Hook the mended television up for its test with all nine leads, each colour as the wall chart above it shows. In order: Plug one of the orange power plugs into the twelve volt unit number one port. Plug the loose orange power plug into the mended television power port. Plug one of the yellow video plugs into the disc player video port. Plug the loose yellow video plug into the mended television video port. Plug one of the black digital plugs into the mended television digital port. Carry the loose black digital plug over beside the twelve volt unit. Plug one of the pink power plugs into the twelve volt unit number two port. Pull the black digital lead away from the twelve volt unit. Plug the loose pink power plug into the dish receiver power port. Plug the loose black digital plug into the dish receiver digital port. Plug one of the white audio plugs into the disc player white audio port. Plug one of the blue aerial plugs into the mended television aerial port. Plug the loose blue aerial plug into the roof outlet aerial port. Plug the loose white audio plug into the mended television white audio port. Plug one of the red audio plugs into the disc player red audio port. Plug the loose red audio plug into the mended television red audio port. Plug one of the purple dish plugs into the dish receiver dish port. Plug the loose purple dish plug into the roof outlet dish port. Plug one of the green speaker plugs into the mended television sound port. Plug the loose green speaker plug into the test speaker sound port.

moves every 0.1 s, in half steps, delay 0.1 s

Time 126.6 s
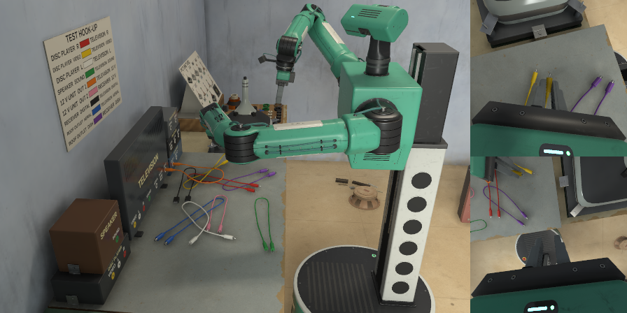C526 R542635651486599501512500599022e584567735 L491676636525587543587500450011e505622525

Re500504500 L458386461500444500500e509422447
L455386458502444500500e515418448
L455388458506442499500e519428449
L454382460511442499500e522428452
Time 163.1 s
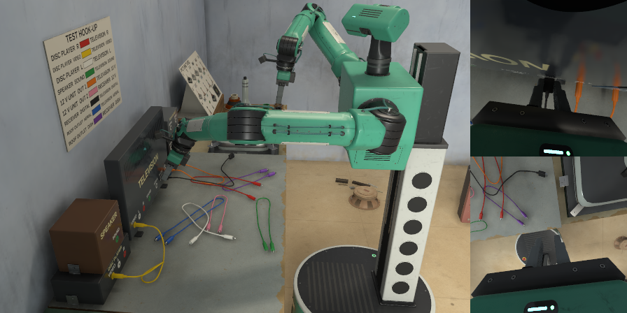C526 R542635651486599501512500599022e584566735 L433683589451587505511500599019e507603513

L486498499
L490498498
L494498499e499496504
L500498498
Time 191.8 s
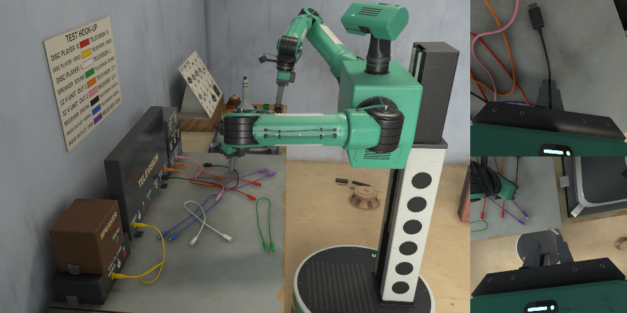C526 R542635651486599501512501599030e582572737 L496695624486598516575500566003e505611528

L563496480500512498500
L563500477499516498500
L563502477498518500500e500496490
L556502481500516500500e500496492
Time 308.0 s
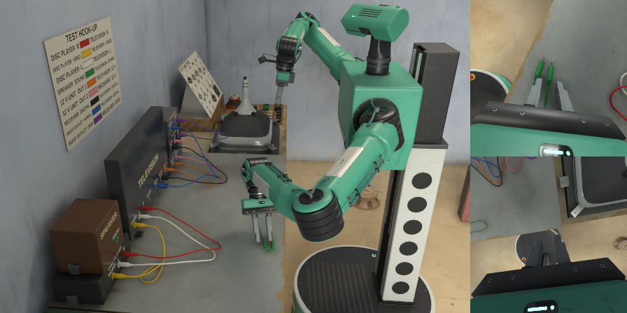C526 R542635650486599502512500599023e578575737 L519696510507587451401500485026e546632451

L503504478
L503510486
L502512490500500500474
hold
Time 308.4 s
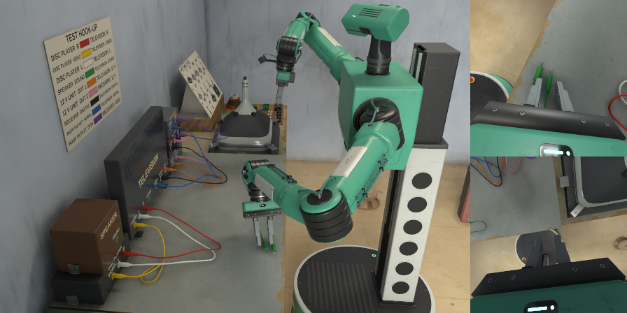C526 R542635651486599502512500599023e578575737 L520696506508587450401500485026e550631448

hold
hold
hold
hold
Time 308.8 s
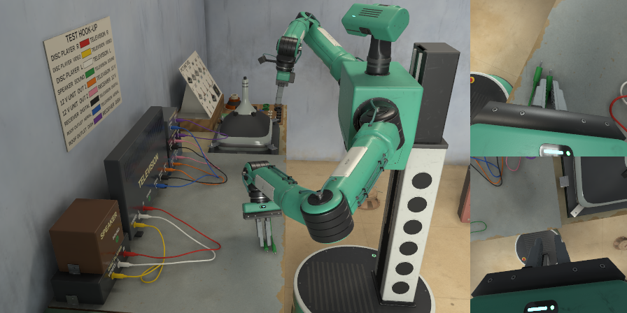C526 R542635650486599502512500599023e578576737 L520697505508587451401500485011e550631448

L501482496500502500500
L496454499500508500500
L485424511500520500500
L474408520498530500500
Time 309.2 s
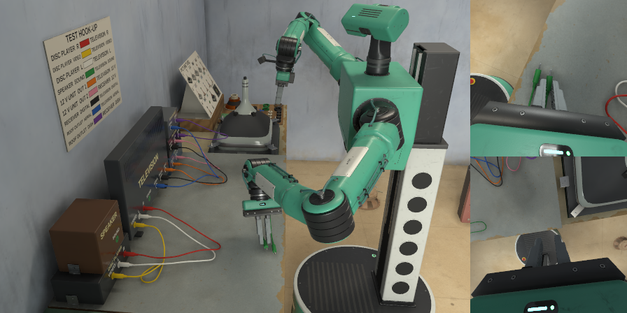C526 R542635650486599502512500599023e578576737 L519692505506587451401500488011e551630448

L463406526498538500500e472458514
L455410530500544500500e469444519
L448418535500546502500e466434520
L440426541500546502500e467428525
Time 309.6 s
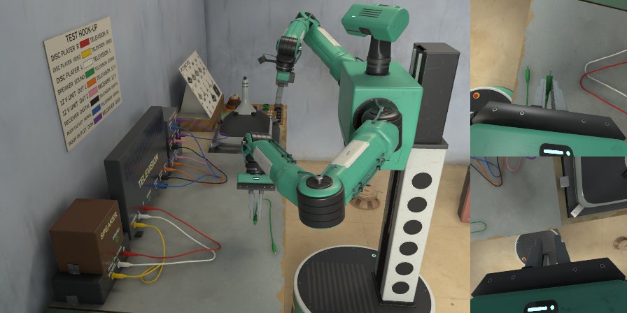C526 R542635650486599502512500599023e578576737 L511673510492587450401500516011e546621450

L431434545500546500500e468420531
L424444549500546500500e468420537
L419458552500546502500e468444539
L414472555500548502500e466474539
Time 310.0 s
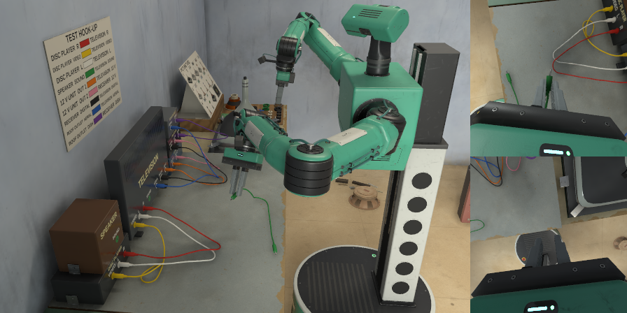C526 R542635650486599502512500599023e578576737 L496658520476586456413500549011e539604456

L412488557500548500500e467492535
L412500557502548500500e469500534
L412512555501546502500e470512532
L413522553500546502500e470524528
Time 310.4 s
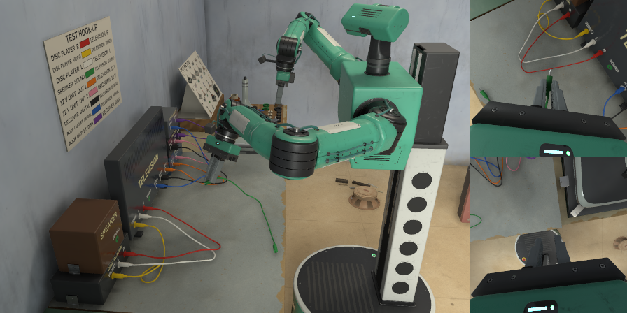C526 R542635650486599502512500599023e578575737 L476655532462586467436501577011e532600464

L416534549500548500500
L418544548502548500500
L423554543501546502500
L429564538501546502500
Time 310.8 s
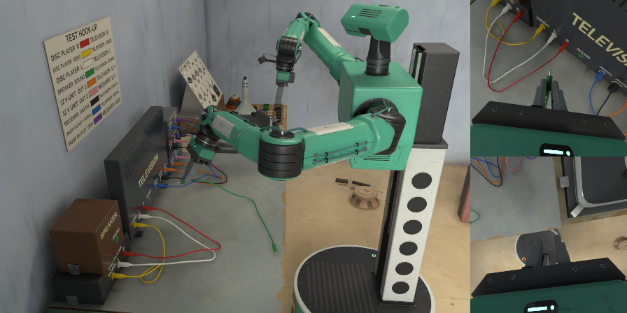C526 R542635650486599502512500599023e578576737 L457662543453586482467501594011e526605471

L437572532502544500500e483536520
L446574526502542500500e485534519
L461564517502534500500
L477548511502524500500
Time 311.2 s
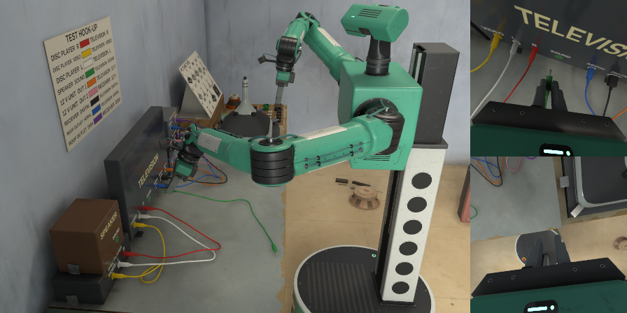C526 R542635650486599502512500599023e578576737 L442676550449586499500501600011e522611475

L491526504500512500500
hold
hold
hold
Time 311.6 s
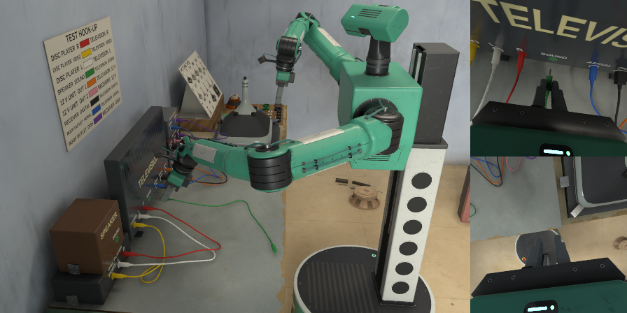C526 R542635650486599502512500599023e578576737 L438683551449586505511501599011e521615476

L487500501502500500500
L476500504
L478500505
L485498502500502500500
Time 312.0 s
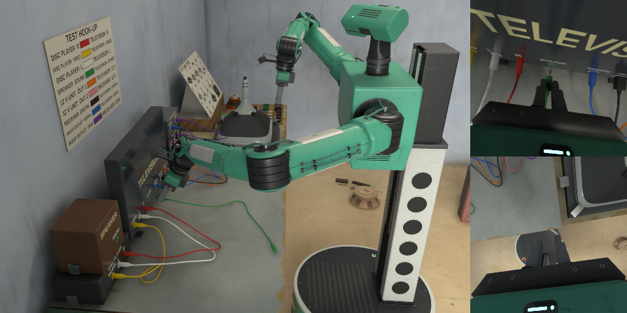C526 R542635650486599502512500599023e578576737 L435683552450586506511500599011e520616478

L490498500
L492498500
L490498500
L488500499
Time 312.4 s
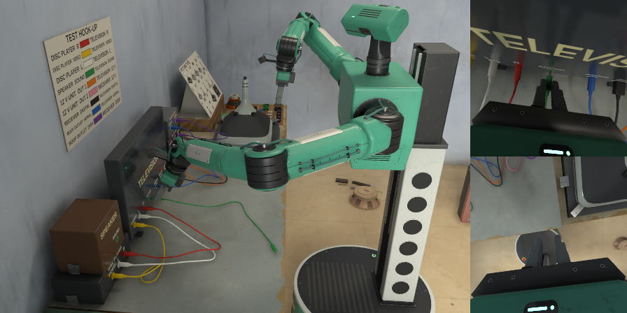C526 R542635650486599502512500599023e578576737 L432683552450586506512500599011e519616479

L492500500
hold
hold
L492500500
L485498501
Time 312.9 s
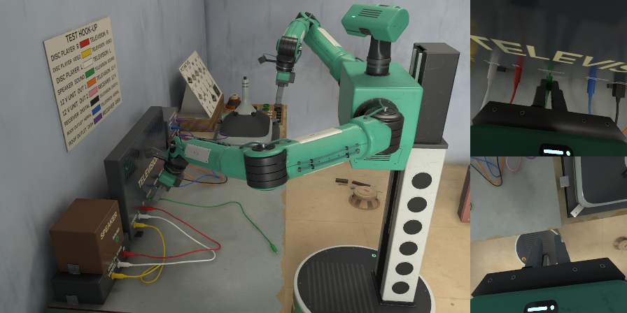C526 R542635650486599502512500599023e578576737 L431683552450586506512500599011e518616480

L479498501
L475498502
Le493498513
hold
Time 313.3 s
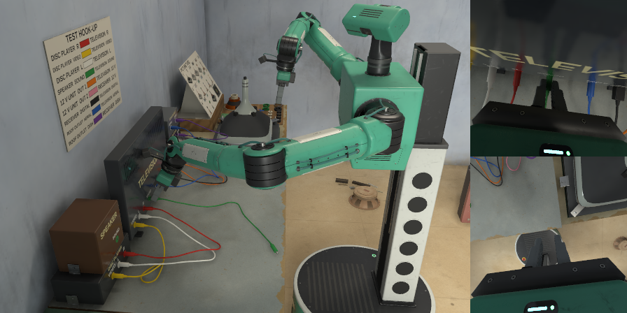C526 R542635650486599502512500599023e578576737 L430683553451587506512500599011e517617482

L494498499
L500498498
L502498499
hold
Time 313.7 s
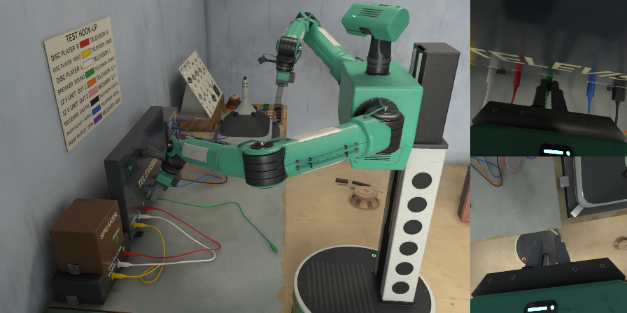C526 R542635650487599502512500599023e578575737 L430683553451587506512500599011e517616482

hold
L496498501
L489498501
L485498502
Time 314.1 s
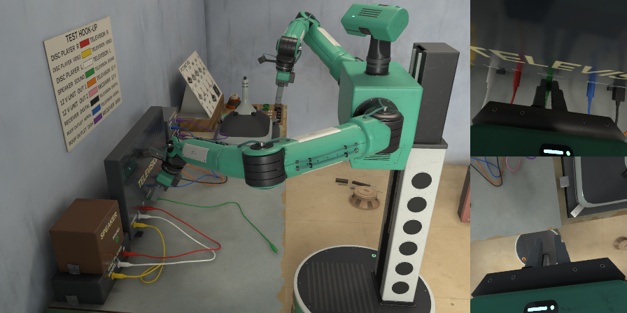C526 R542635650486599502512500599023e578575737 L430683553450587506512500599011e518616481

L481498502
hold
hold
L482500500
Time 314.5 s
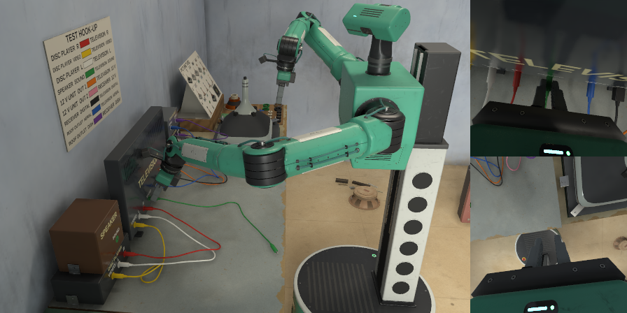C526 R542635650486599502512500599023e578575737 L430683553452587506512500599011e517616483

hold
hold
L487498501
L494498501
L498498500
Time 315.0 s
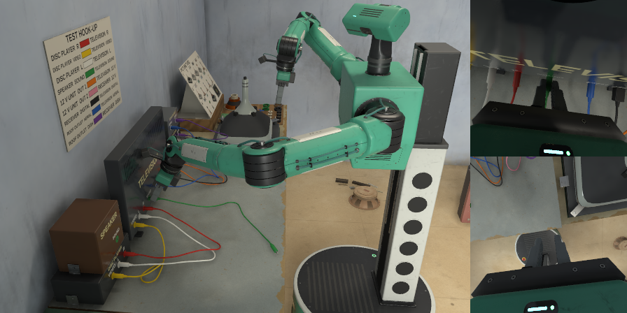C526 R542635650486599502512500599023e578576737 L429683553452587506512500599011e517616482

L504498499
hold
hold
L496498501
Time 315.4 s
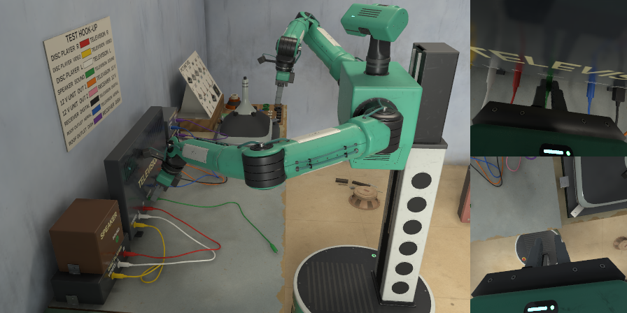C526 R542635650486599502512500599023e578575737 L430683553450586506512500599011e518616481

L489498501
L483498502
L477498502
hold
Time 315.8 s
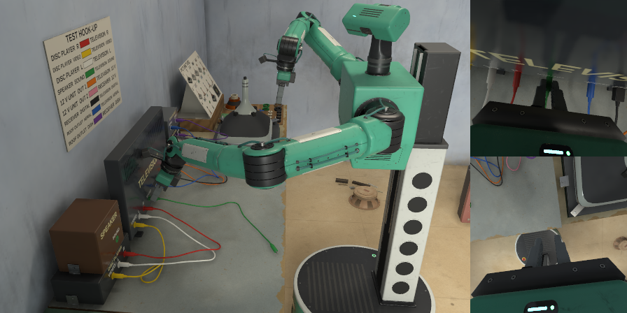C526 R543635650486599502512500599023e578575737 L429683553452587506512500599011e517617482

hold
hold
hold
L488498499
L494498499e500498498
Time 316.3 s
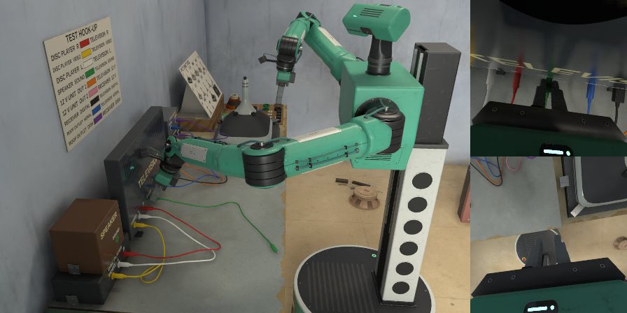C526 R542635650486599502512500599023e578575737 L429683553452588506512500599011e517617483

L498498500e501492496
L504498499e503498497
hold
hold
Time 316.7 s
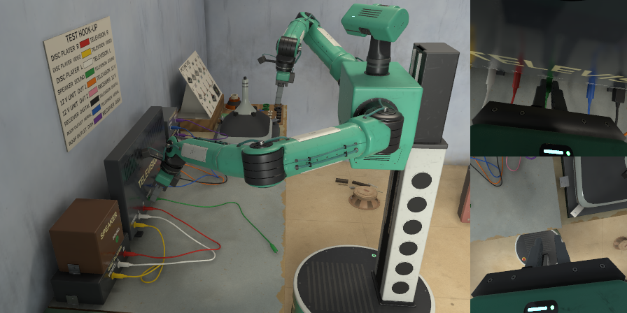C526 R542635650487599502512500599023e578576737 L429683553450587506512500599011e517616482

hold
hold
L504498499500500500511
hold
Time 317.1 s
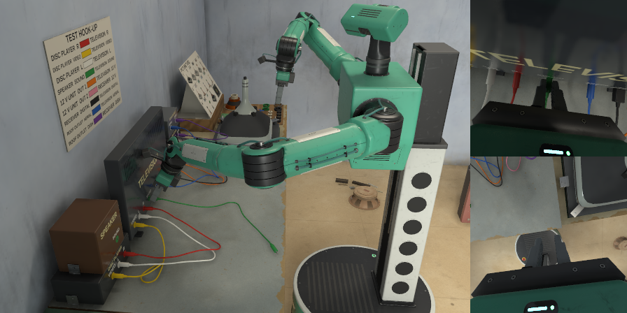C526 R542635650486599502512500599023e578575737 L429683553450586506512500599011e517616482

hold
hold
R503498505 L504494499
R504498524 L517476496
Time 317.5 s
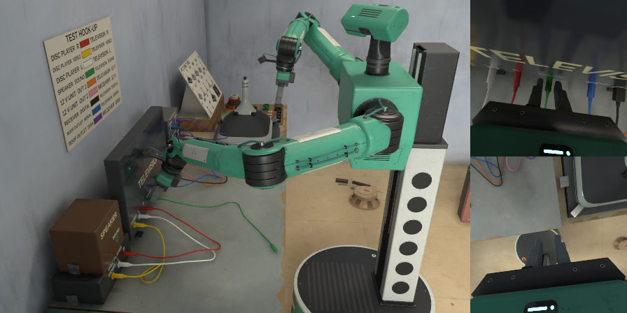C526 R542635650486599502512500599023e578575737 L430683552450586506512500599022e518616481

R509498548 L535456492
R515500574 L560444482499500498500
R518500593 L579442470500500492500e535468449
R521500598 L590444462499500489500e543470443
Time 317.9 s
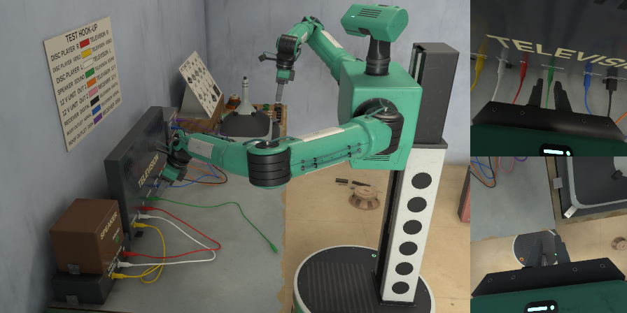C526 R543635660486599502512500599023e588583744 L437675550450587506512500599022e521612475

R526498597500502500500 L593450459499500489500e544476447
R528498594 L593454459499498487500e548478446
R532498588 L593456457499498487500e549480450
R528498569 L593456457499500487500
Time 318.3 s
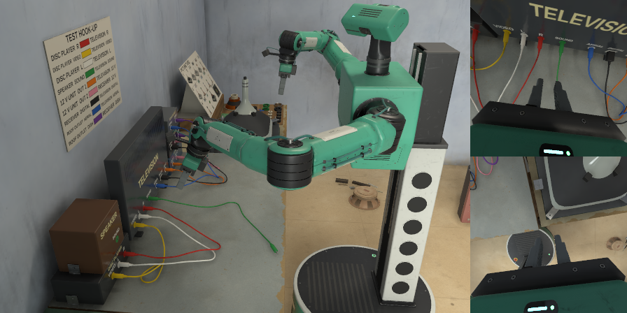C526 R548635681486599501512501599023e610600753 L457664542457590505512500599022e532606463

R523498547 L593458457497500487500
R513498524 L593460455497500487500
L595460456499500487500
L596460454499500487500e565496454
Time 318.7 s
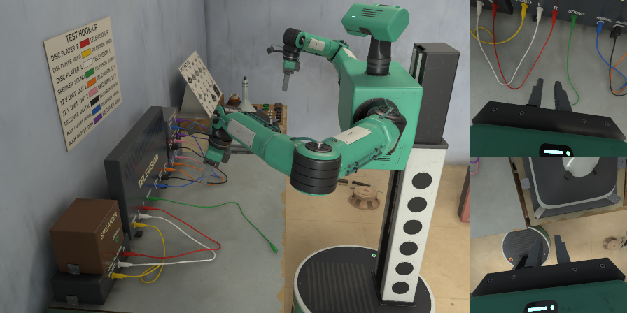C526 R553635692486599501512501599023e622610755 L477655533465594504511500599022e545604452

L596460454499500489500e565494461
L595460456499500489500
L595462456497500487500
L596462454497500487500
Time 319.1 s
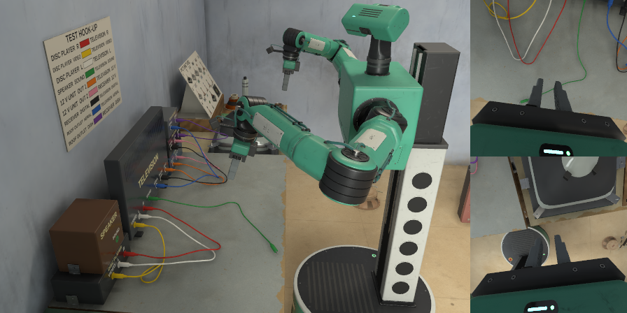C526 R553635692487599501512501599023e622610755 L498646524472596504512500599022e560604442

L596462454499498487500
L595462456499498487500
L591464459499500487500
L575470465499500489500
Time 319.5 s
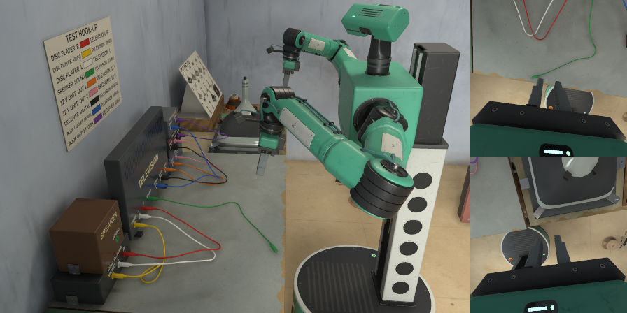C526 R553635692487599501512501599023e622610755 L519638514480598502511500599022e575607435

L554478474498500493500
L528488488499500496500
L509494496
hold
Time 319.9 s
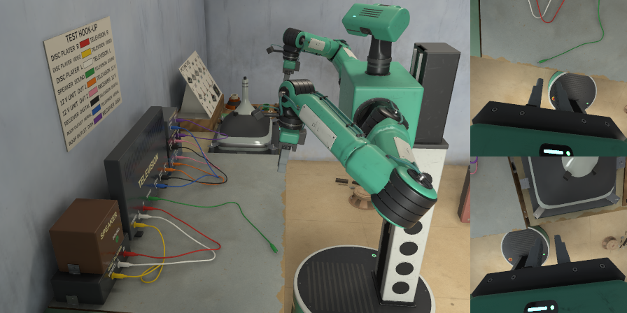C526 R553635692486599501512500599023e622610755 L531634509485599501511500599022e584610433

hold
B500501500
B500508500
B500520500
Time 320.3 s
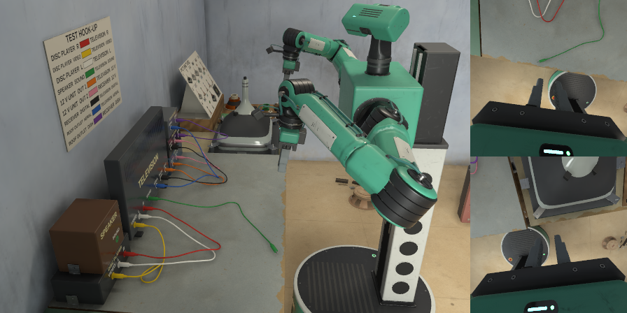C526 R553635692487599501512501599023e622610755 L531634508486599502511500599022e584610433

B500534499
B500546499
B500555499
B500558499
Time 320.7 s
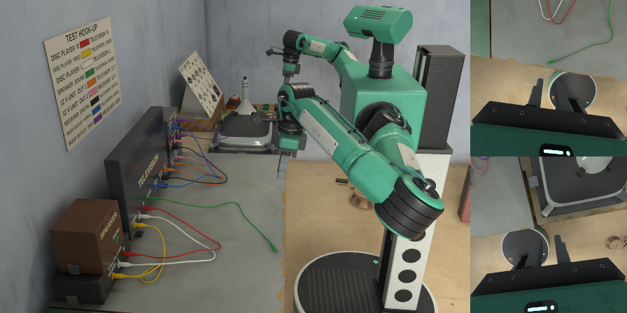C526 R551636679486599501513501599023e620609741 L529633495486599501511500599022e582611419

B500558499
B500554500
B500546500
B500535499
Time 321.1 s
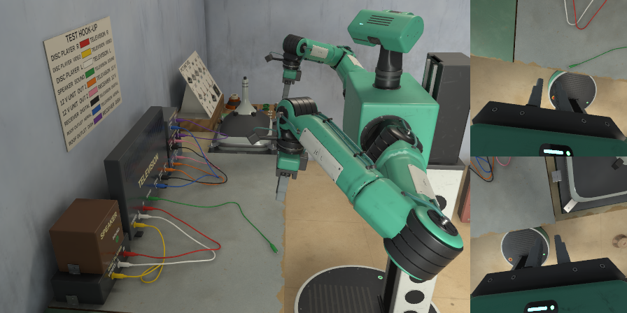C526 R549635654487599501513500599023e618610716 L526634470486599502511500599022e579610394

B500522499
hold
hold
hold
